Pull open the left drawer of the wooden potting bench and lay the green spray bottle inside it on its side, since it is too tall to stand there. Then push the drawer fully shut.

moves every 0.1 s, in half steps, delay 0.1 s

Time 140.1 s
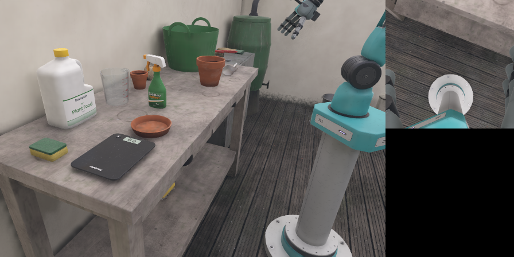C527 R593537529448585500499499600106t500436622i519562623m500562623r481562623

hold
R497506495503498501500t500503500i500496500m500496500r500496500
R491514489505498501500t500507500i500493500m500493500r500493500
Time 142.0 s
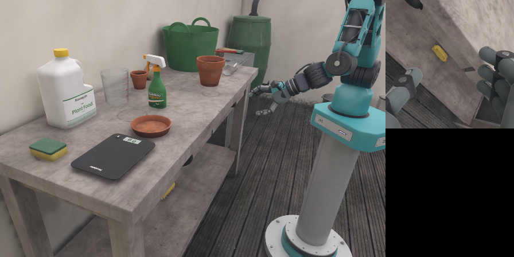C527 R560598485422557526477435572056t500464622i519535623m500535623r481535623

R449580451528488512500
R445580453528488512500
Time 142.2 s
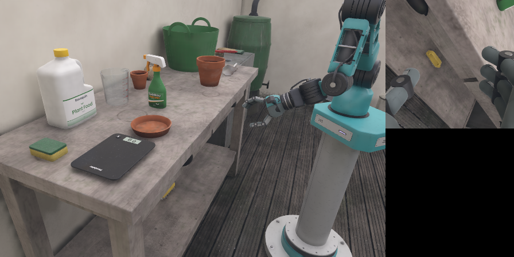C527 R554606479419551528476427564061t500462622i519537623m500537623r481537623

R443580457529490511500
R439580462532492511500
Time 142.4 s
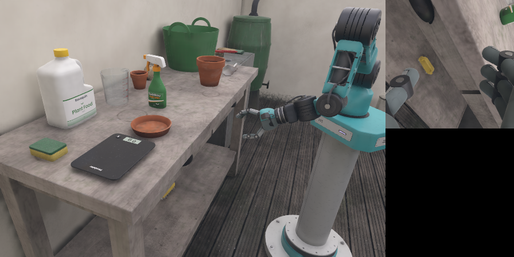C527 R548615474416545530477420555061t500461622i519537623m500537623r481537623

R434578469533492513500
R428576475533494513500
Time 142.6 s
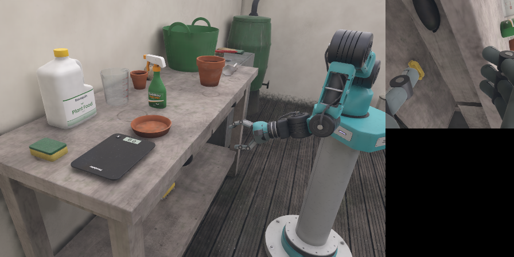C527 R540624470413537533479412544062t500461622i519537623m500537623r481537623

R424574481533496513500
R420572486536496514500
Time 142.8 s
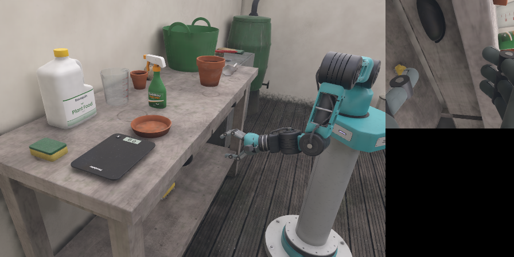C527 R532632467411528535483407532062t500461622i519537623m500537623r481537623

R423566491533498513500
R432558495529498511500
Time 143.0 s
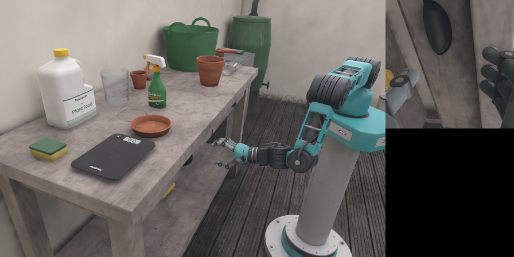C527 R523640466409519538488402518062t500461622i519537623m500537623r481537623

R448542498523498508500
R465526499515500505500
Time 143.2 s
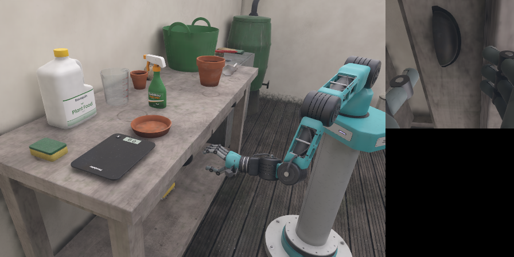C527 R517646466409511539491401508062t500461622i519537623m500537623r481537623

R481512499507500505500
R493504500
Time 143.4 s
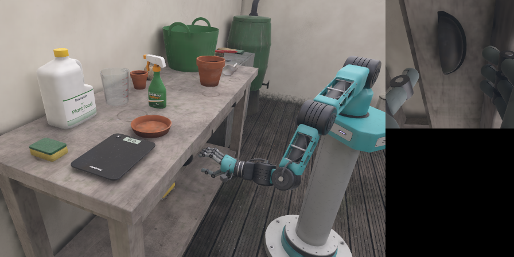C527 R514648466409508540493400504062t500461622i519537623m500537623r481537623

hold
hold
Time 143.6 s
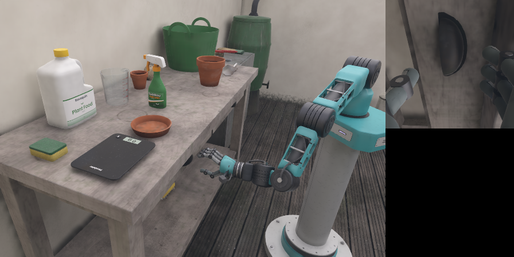C527 R513648465409507540494400503062t500461622i519537623m500537623r481537623

R498500501t500501500i500499500m500499500r500499500
R493500504t500504500i500496500m500496500r500496500
R488500507t500505500i500495500m500495500r500495500
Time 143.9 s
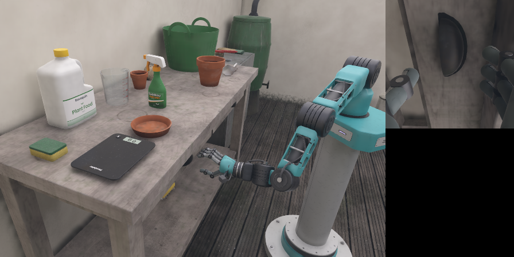C527 R513648466409507540494400503061t500461622i519537623m500537623r481537623

R477500513t500505500i500495500m500495500r500495500
R469500518t500505500i500495500m500495500r500495500
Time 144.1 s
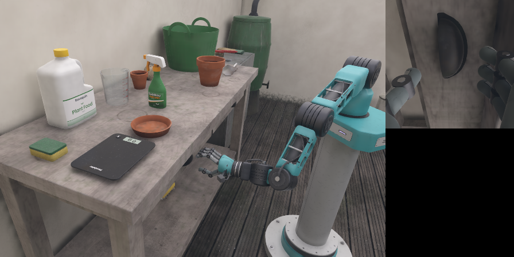C527 R511648467409507540494400503055t500464622i519534623m500534623r481534623

R465500520t500505500i500495500m500495500r500495500
R467500519t500505500i500495500m500495500r500495500
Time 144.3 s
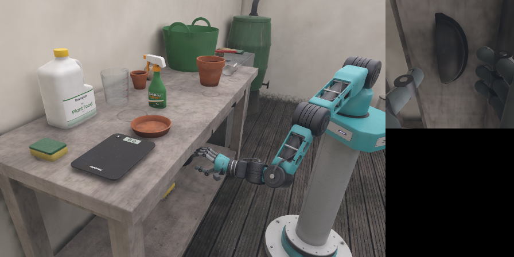C527 R507648469409507540494400503050t500466622i519531623m500531623r481531623

R471502517t500505500i500495500m500495500r500495500
R476502511t500505500i500495500m500495500r500495500
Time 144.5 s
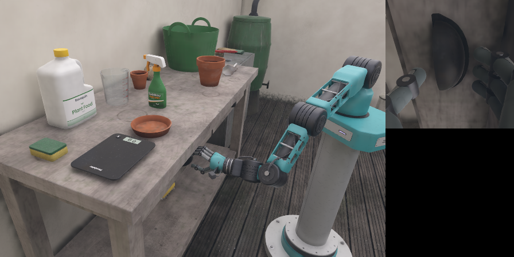C527 R504648471409507540494400503045t500469622i519529623m500529623r481529623

R483500507t500505500i500495500m500495500r500495500
R490500503t500505500i500495500m500495500r500495500
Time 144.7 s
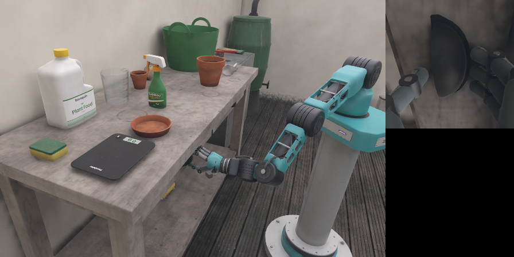C527 R501648472409507540494400503039t500471622i519526623m500526623r481526623

R496500500t500505500i500495500m500495500r500495500
Rt500505500i500495500m500495500r500495500
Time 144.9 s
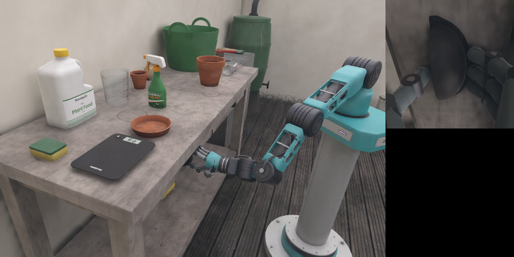C527 R500648472409507540494400503034t500474622i519523623m500523623r481523623

Rt500505500i500495500m500495500r500495500
Rt500505500i500495500m500495500r500495500
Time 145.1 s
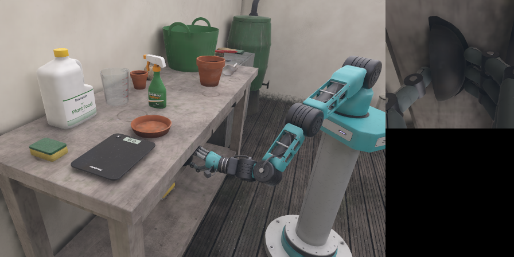C527 R500648472408507540494400503029t500477622i519520623m500520623r481520623

R500500500t500505500i500495500m500495500r500495500
Rt500505500i500498500m500495500r500495500
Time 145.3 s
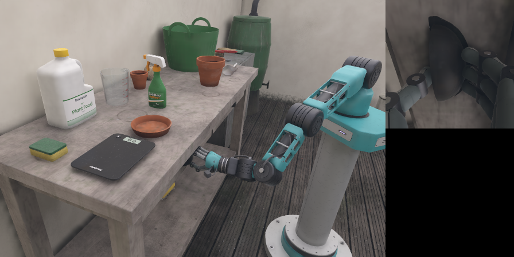C527 R500648472408507540494400503024t500479622i519518623m500518623r481518623

Rt500504499i500497499m500497499r500498499
Rt500515494i500492497m500493497r500493497
Rt500524489i500487495m500487495r500488495
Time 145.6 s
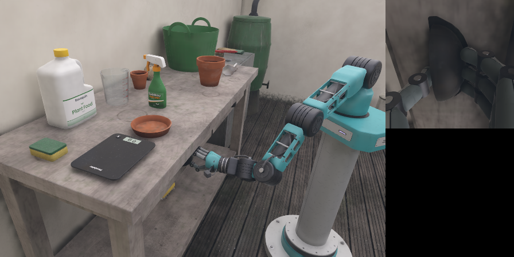C527 R500648472408507540494400503021t500480622i519517623m500517624r481516623

Rt500526486i500485494m500486494r500486494
R503500498t500525487i500485495m500485495r500485495
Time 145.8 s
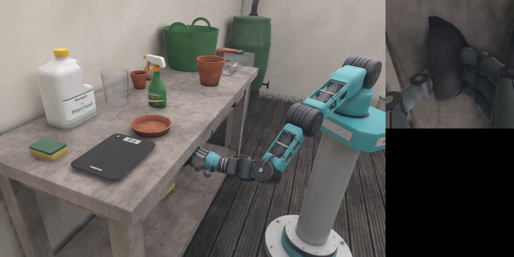C527 R500648473408507540494400503017t500483621i519516623m500515623r481515623

R507500496
R515498494m500486495
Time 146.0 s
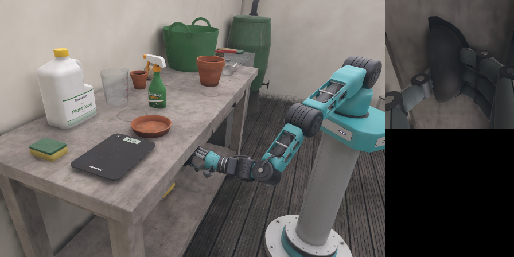C527 R500648473408506540494400503016t500484621i519515623m500515623r481515622

R527498487501500497500t500524488
R542498480
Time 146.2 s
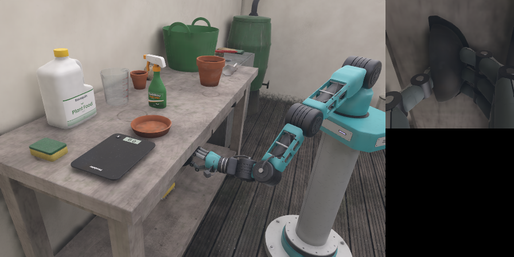C527 R500648473408506540494400503017t500483621i519515623m500515623r481515623

R564498470498500497500
R578498464
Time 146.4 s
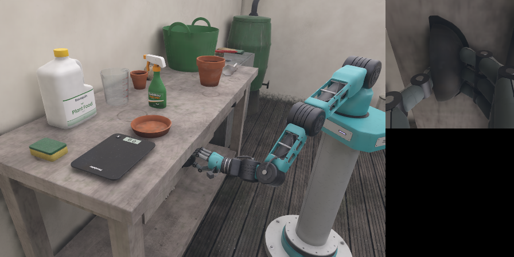C527 R504648471409507540494400503017t500483621i519516623m500515623r481515623

R592498459500500496500
R599498456499500494500
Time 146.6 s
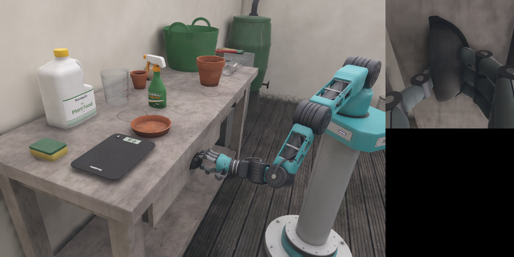C527 R512648467409508540493400504017t500483621i519516623m500515623r481515623

R605496453498500492500
R603496454498500492500
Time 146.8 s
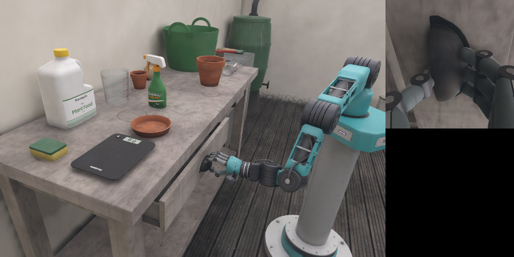C527 R521648463409510539491401504018t500483621i519516623m500515623r481515623

R603496454499500494500
R603496454497500495500
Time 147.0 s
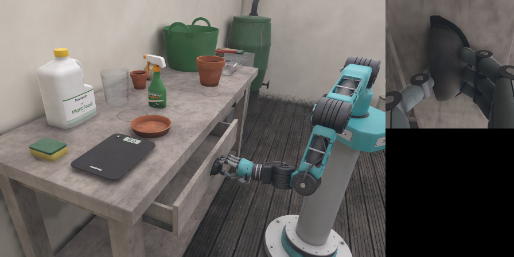C527 R531648459409513539489401505018t500482621i519516623m500515623r481515623

R603496454497500495500
R603496454499500494500
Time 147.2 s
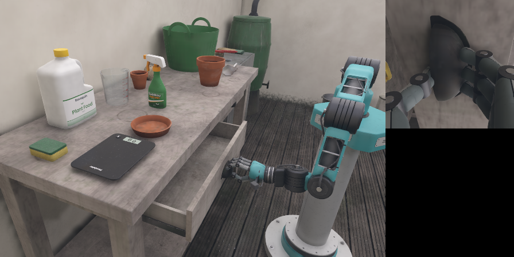C527 R541648455409514539487401506018t500482622i519515623m500515623r481515623

R605496453498500492500
R603494454498500492500
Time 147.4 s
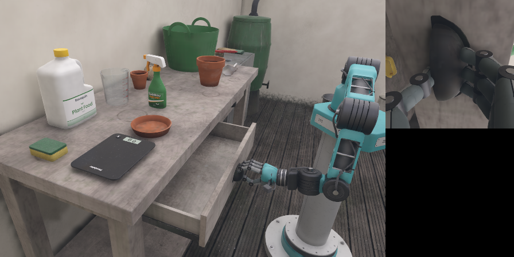C527 R551648451409516539485401506018t500482622i519516623m500515623r481515623

R593494460497500495500
R579496466497500495500
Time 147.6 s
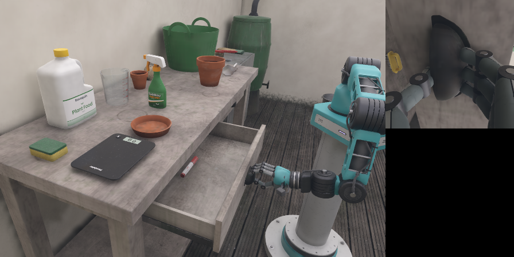C527 R560648446410518539483402507019t500481622i519515623m500515623r481514623

R561496474
R545496481
